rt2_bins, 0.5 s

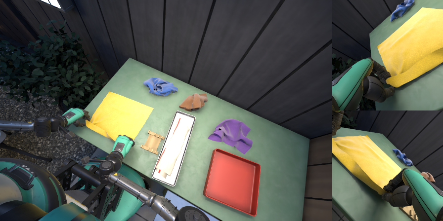R 319 -76 796, 19 5 -98, 95 25 20, 0, tips 16 41 125, 24 50 126, 4 47 126, -12 47 122, -27 49 109. L 328 180 778, 7 -1 -100, -100 0 -7, 13, tips 15 -31 124, 21 -57 126, 4 -60 125, -13 -60 122, -27 -60 109. Base. Camera 238 -305 1560, 41 15 -90, 45 -89 5

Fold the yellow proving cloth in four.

0 128 128 128 128 128 128 255 128 128 128 128 128 128 128 128 128 128 128 128 128 128 128 128 128 127 128 128 128 255 128 122 128 128 135 127 128 135 128 128 134 128 128 134 128 128 128 128
